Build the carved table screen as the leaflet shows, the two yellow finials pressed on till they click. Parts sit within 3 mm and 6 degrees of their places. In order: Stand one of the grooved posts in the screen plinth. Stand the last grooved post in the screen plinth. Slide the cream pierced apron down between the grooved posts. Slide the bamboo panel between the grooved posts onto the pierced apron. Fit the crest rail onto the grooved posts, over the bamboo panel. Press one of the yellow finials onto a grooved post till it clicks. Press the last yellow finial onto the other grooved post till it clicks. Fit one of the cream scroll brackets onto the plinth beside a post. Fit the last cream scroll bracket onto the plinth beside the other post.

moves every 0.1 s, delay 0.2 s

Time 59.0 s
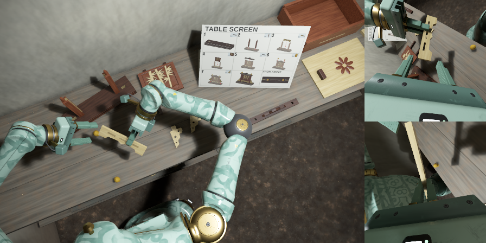C574 R442747298456565438505571570009e534721310 L411733303567569527459565436060e341714228

B502514574
B501513569
B501512563
R502499499500500500500 B502511556
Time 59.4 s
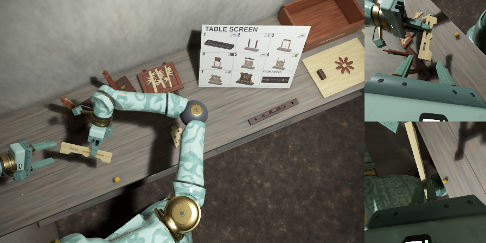C574 R412747287471565429489571570009e499721320 L381733285559569542475565428060e330714196

B502509547
B501508538
B500505527
B500503516
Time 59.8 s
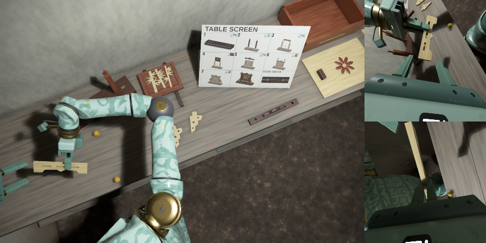C574 R394747276483565426479571567009e475721322 L364733270552569550486565425060e326714174

hold
L501500501
hold
hold
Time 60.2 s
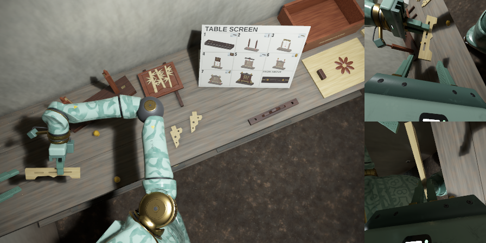C574 R391747274485565425477571566009e471721322 L361733266550569551488565425060e326714170

hold
hold
hold
R504497516505498500500
R507495533510495500500
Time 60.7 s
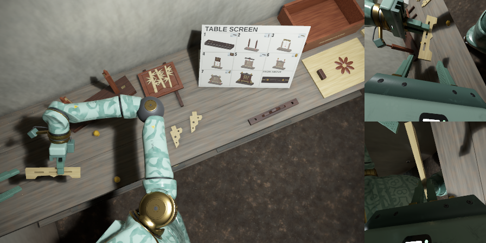C574 R391747274484565425477571566009e471721322 L361733266550569551488565425060e326714170

R510493546514492500500
R512491555517491501500
R512490560519491501500
R512490561519491500500
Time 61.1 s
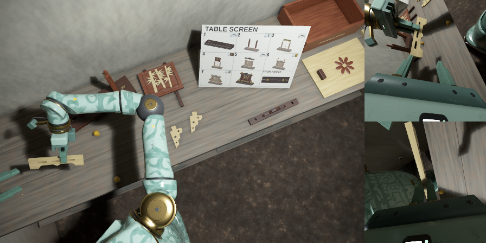C574 R395744290490576436470559575009e472712322 L361733266550569551488565425060e326714170

R512489562519490500500
R512489563520490500500
R512489562520491500500
R512488562519491500500
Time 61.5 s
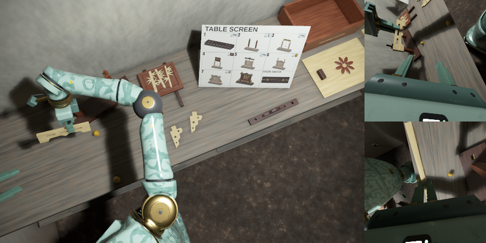C574 R400740317496591458459537583009e470701320 L361733266550569551488565425060e326714170

R512488562519490500500
R511488560519490500500
R510489550516492500500
R508492537512495500500
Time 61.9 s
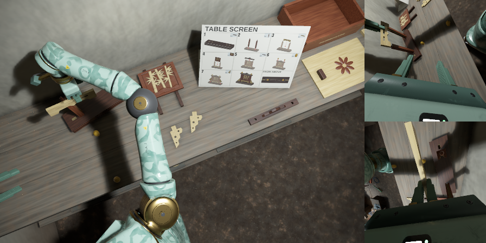C574 R405735344500599485447513584009e466693318 L361733266550569551488565425060e326714170

R504495522508497500500
R502498510504498500500
R501499503
hold
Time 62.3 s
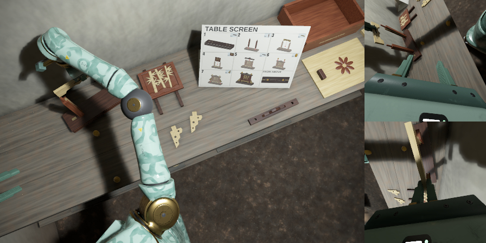C574 R407733358500600500441501581009e465691317 L361733266550569551488565425060e326714170

hold
R500499499
hold
R500499499
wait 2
R503506497500501501500
R505513495
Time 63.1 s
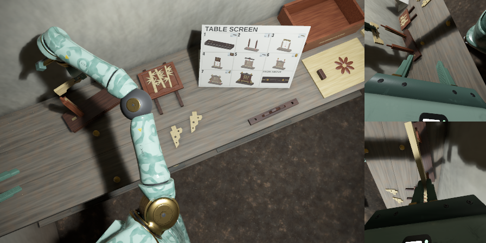C574 R407733359500600500441500581009e464691317 L361733266550569551488565425060e326714170

R505517497
R503518499499500501500
R501516499
R500513499
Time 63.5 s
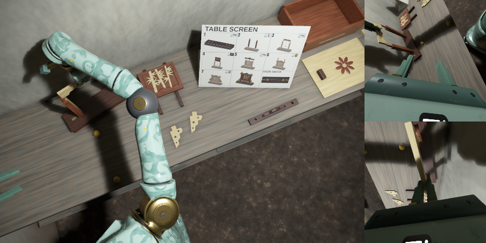C574 R409739358499600500441500581009e469695319 L361733266550569551488565425060e326714170

R500509499
R501506499
hold
hold
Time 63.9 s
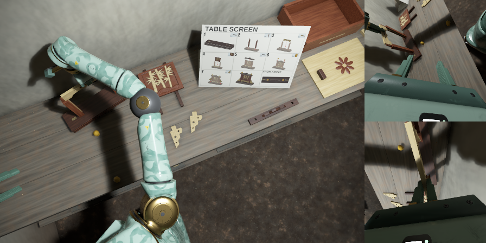C574 R409744357499600499442500581009e470698320 L361733266550569551488565425060e326714170

R500499500
hold
R500501499
R501508499
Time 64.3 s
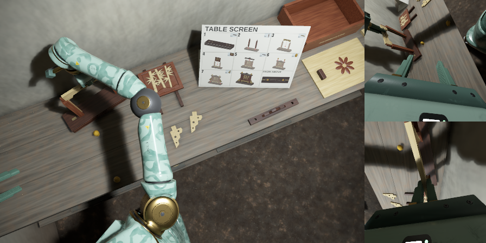C574 R409745358499600499442500581009e470698320 L361733266550569551488565425060e326714170

R501516499
R500522500
R500524500
R500526499
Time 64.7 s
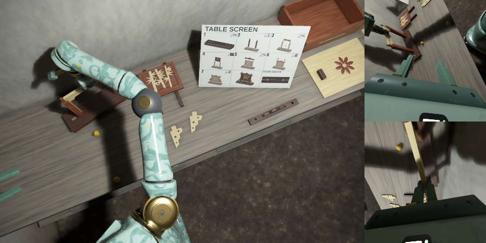C574 R409751358499600499442500581009e471701320 L361733266550569551488565425060e326714170

R500526499
R501526499
R501526499
R500525499
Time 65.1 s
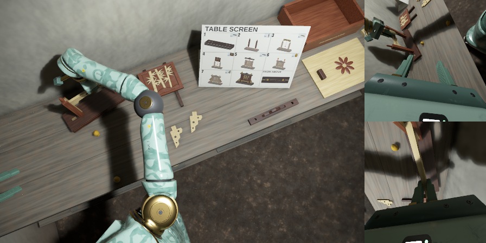C574 R409763357499600499442500581009e472707322 L361733266550569551488565425060e326714170

R500526499
R500526499
R500525500
R500525499
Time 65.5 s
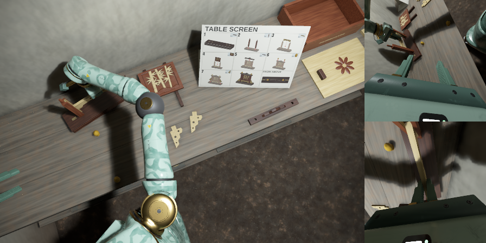C574 R409775357499600500442500581009e472713322 L361733266550569551488565425060e326714170

R500524499
R500519499
R500514498
R500509498
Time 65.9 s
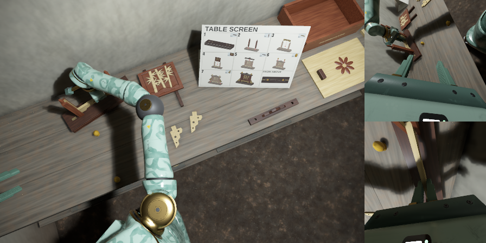C574 R409786358499600500442500581009e471718322 L361733266550569551488565425060e326714170

R500506498
R500503498
hold
hold
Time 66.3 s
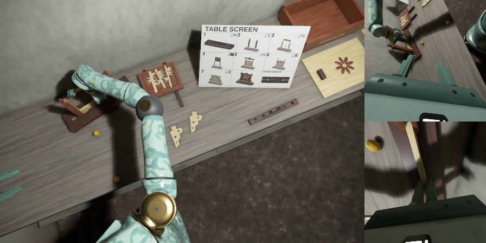C574 R409789358499600500442499581009e471720322 L361733266550569551488565425060e326714170

R500500499
R500499499500500500517
hold
hold
hold
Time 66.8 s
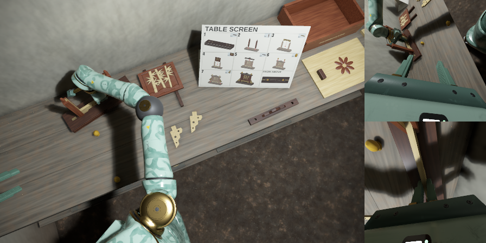C574 R409789358499600500442499581026e470720322 L361733266550569551488565425060e326714170

R501497500
R501487500
R501476500
R500467500
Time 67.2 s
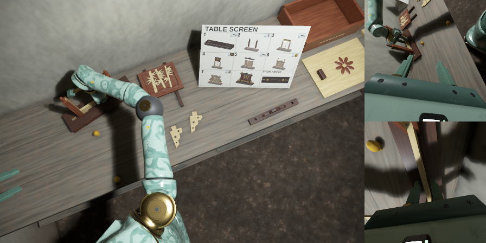C574 R409786358499600500442499582026e471718322 L361733266550569551488565425060e326714170

R500462500
R501460500
R501460500
R501460500
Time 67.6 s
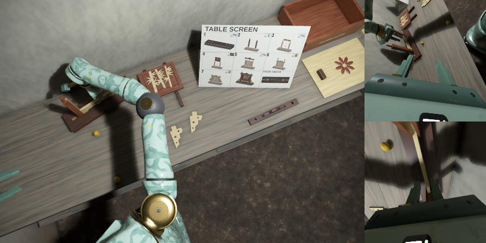C574 R409770358499600500442499581026e472711322 L361733266550569551488565425060e326714170

R500460499
R500460499
R501460500
R501465500
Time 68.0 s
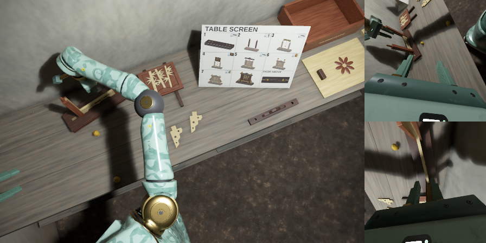C574 R409753358499600500442499581026e472702321 L361733266550569551488565425060e326714170

R500473500
R500485500
hold
hold
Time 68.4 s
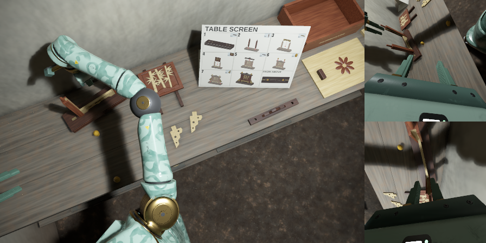C574 R409741358499600500442499581026e470696319 L361733266550569551488565425060e326714170

hold
hold
R499504485497504502526
R497509469493509504540
R495513457490513505539
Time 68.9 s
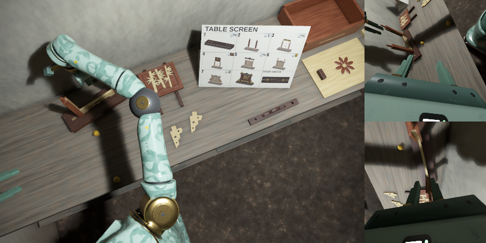C574 R409742355498600498444500583030e472697319 L361733266550569551488565425060e326714170

R494515450489515505525
R493516446487516506500
R493516444487516507518
R493516444487516507500
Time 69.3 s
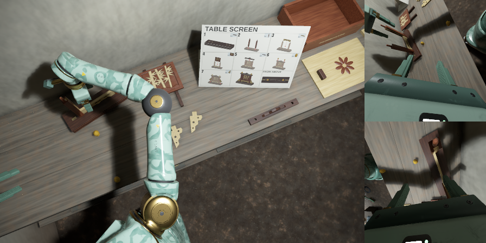C574 R406748335488598484462511592086e481704322 L361733266550569551488565425060e326714170

R493516444486517507505
R492516443486517507500
R492516444487516506500
R492516444486516506500
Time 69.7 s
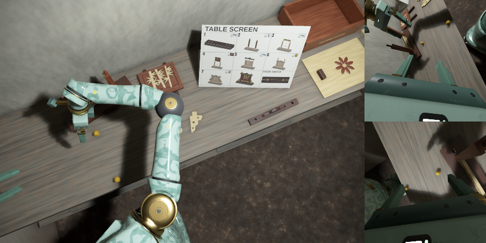C574 R402756310473592471484526595109e489714322 L361733266550569551488565425060e326714170

R492515446486517507500e513515498
R493514447487517507500
R493514449488516507500
R494512455489513506500
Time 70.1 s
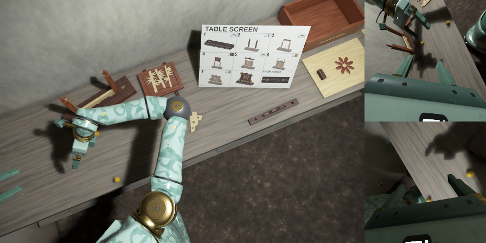C574 R399763287456582463505543590109e494721321 L361733266550569551488565425060e326714170

R495508465491510505500
R497504480495506503500
hold
hold
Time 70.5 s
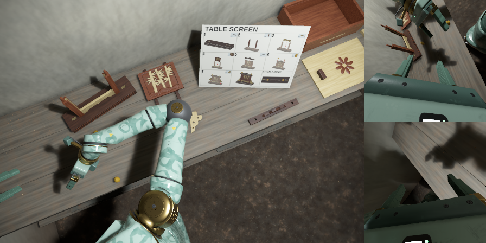C574 R396767272445574461515555582109e494726321 L361733266550569551488565425060e326714170

hold
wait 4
B500499497
B500497489
B499494478
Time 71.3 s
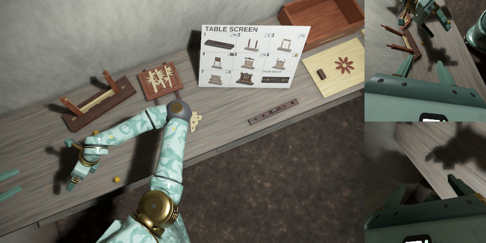C574 R397767272445574461515555582109e494726321 L361733266550569551488565425060e326714170

B499491467
R502500501 B499488457
B498486447
B498484439
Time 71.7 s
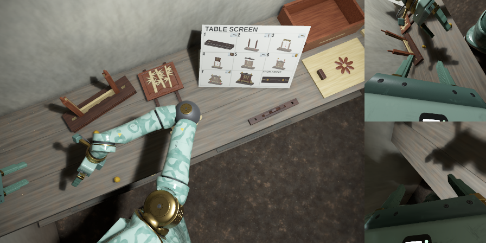C574 R406767279442574466522555581109e510726319 L370733276554569547482565426060e328714186

B498482433
B497480429
B497479426
B497479424
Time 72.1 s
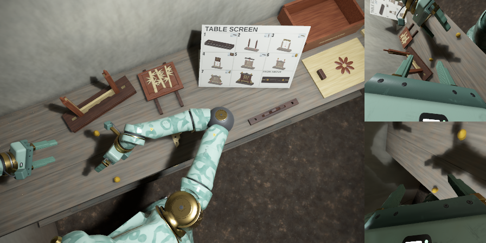C574 R431767292436574477537555575109e542726311 L395733296563569536468565431060e337714217

B497480425
B497481427
B497481431
B498483437
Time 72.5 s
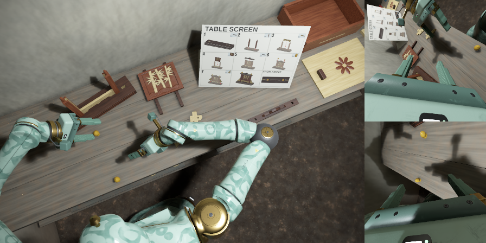C574 R464767301433574493553555564109e576726293 L430733313569570520452564440060e355714249

B498485444
B499487453
B499490463
B499493474
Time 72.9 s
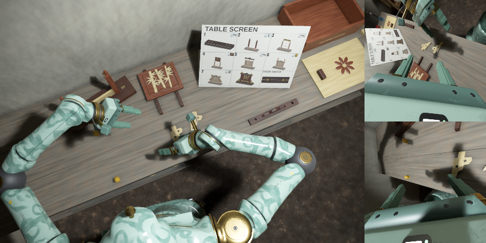C574 R491767302433574506564555553109e598726275 L460733320572570507442564450060e373714271

B500496485
hold
hold
hold
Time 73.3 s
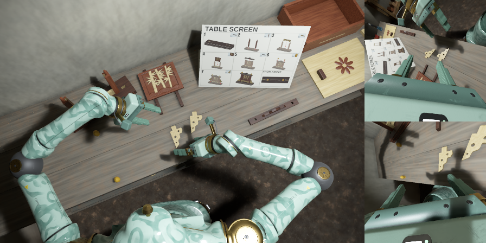C574 R501767301433574510568555549109e604726269 L472733322572570502439564454060e379714277

hold
hold
hold
hold
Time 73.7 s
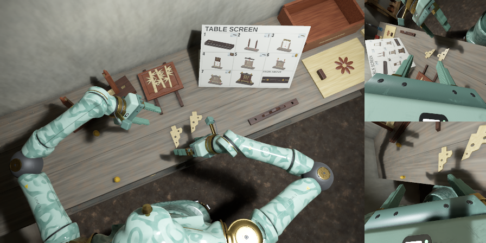C574 R501767301433574510568555549109e604726269 L471733322572569502439565454060e379714276

R494502513498506505500
R488506529496513510500
R484509540495518514500
R481509547494521517500
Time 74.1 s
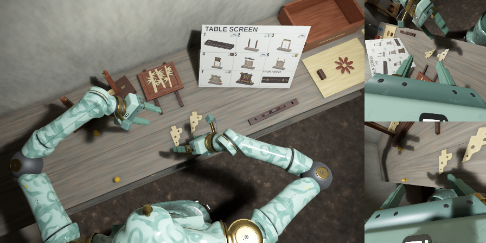C574 R498768308429569514568561541109e603729270 L471733322572569502439565454060e379714276

R479510552494523519500
R480510554494524520500
R481511554494525520500e475534509
R481510554494525519500
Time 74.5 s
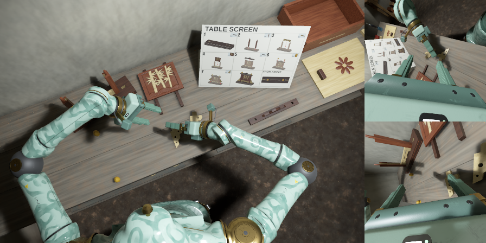C574 R489773330420550534557582512109e595741275 L471733322572570502439565454060e379714276

R481509553494524519500
R484510549494522517500
R489509539495518513500
R493506528497514510500
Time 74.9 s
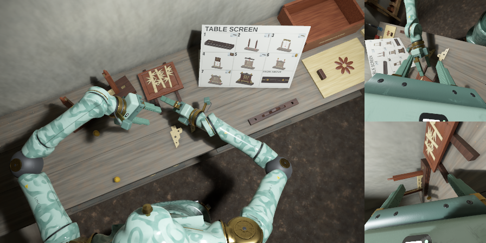C574 R481777353424533556532594488109e579759277 L471733322572570502439565454060e379714276

R497503515499508506500
R499501505500504503500
hold
hold
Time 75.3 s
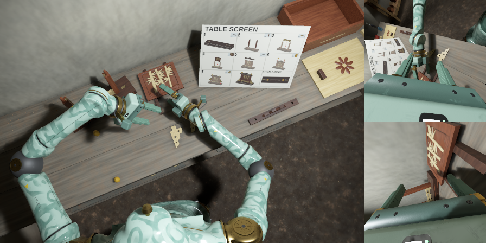C574 R479779361429528565520596482109e571767275 L471733322572569502439565454060e379714277

hold
hold
R495508505
R491516510e487499507
R488515513500501500500e484498509
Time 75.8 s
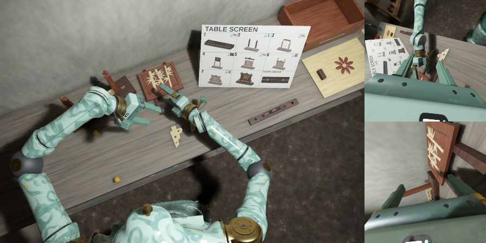C574 R479780361430527566520596482109e569768275 L471733322572569502439565454060e379714276

R487511513e482498510
R487507513e483497510
R488503512
R490500509
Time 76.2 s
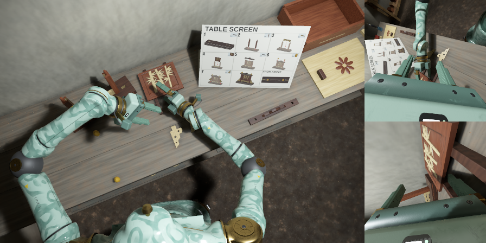C574 R473786367430527566520596481109e561767280 L471733322572569502439565454060e379714276

R493500506
R497499503
hold
hold
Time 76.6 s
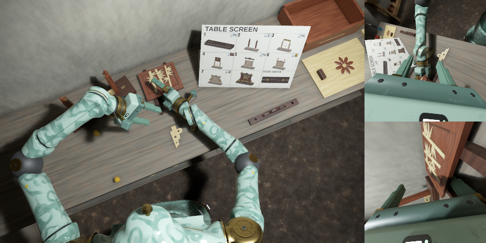C574 R469787371430527566520596481109e557765282 L471733322572569502439565454060e379714276

hold
R499500500
R499500500500500500473
hold
hold
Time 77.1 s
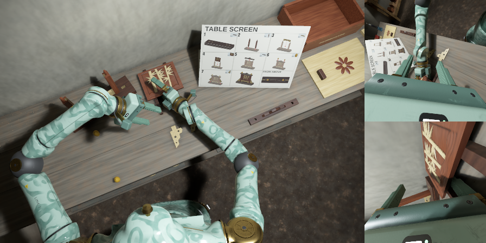C574 R469787371430527566520596481095e557765283 L471733322572569502439565454060e379714276

hold
R500499499500500500475
hold
hold
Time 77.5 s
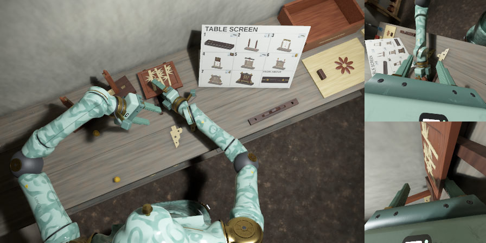C574 R469787371430527566520596481057e557765283 L471733322572569502439565454060e379714276

hold
R500499500500500500474
hold
hold
hold
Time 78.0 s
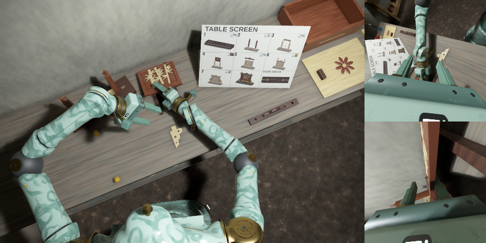C574 R469787371430527566520596481032e557765283 L471733322572569502439565454060e379714276

hold
hold
R500499499500500500468
hold
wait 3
